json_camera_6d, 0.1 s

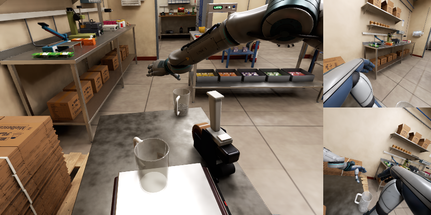R 304 -285 788, -44 85 28, -82 -51 26, 93, tips 15 -10 122, 21 103 119, 4 105 123, -13 105 119, -28 101 98. L 16 -154 879, 19 30 93, 89 36 -29, 93, tips 15 20 117, 21 -112 113, 4 -114 118, -12 -115 114, -28 -110 92. Camera 1265, -2 -88 -48
{"right": {"position": [0.304, -0.285, 0.788], "rotation": [-0.364, 0.114, -0.924, -0.820, -0.510, 0.260], "gripper": 0.093, "thumb": [0.015, -0.010, 0.122], "index": [0.021, 0.103, 0.119], "middle": [0.004, 0.105, 0.123], "ring": [-0.013, 0.105, 0.119], "little": [-0.028, 0.101, 0.098]}, "left": {"position": [0.016, -0.154, 0.879], "rotation": [0.424, -0.883, 0.200, 0.886, 0.359, -0.294], "gripper": 0.093, "thumb": [0.015, 0.020, 0.117], "index": [0.021, -0.112, 0.113], "middle": [0.004, -0.114, 0.118], "ring": [-0.012, -0.115, 0.114], "little": [-0.028, -0.110, 0.092]}}

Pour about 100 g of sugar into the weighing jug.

{"right": {"position": [0.304, -0.285, 0.788], "rotation": [-0.364, 0.113, -0.925, -0.820, -0.510, 0.260], "gripper": 0.093, "thumb": [0.015, -0.010, 0.122], "index": [0.021, 0.103, 0.119], "middle": [0.004, 0.105, 0.123], "ring": [-0.013, 0.105, 0.119], "little": [-0.028, 0.101, 0.098]}, "left": {"position": [0.058, -0.154, 0.910], "rotation": [0.467, -0.848, 0.252, 0.846, 0.344, -0.407], "gripper": 0.093, "thumb": [0.015, 0.020, 0.117], "index": [0.021, -0.112, 0.113], "middle": [0.004, -0.114, 0.118], "ring": [-0.012, -0.114, 0.114], "little": [-0.029, -0.111, 0.092]}}
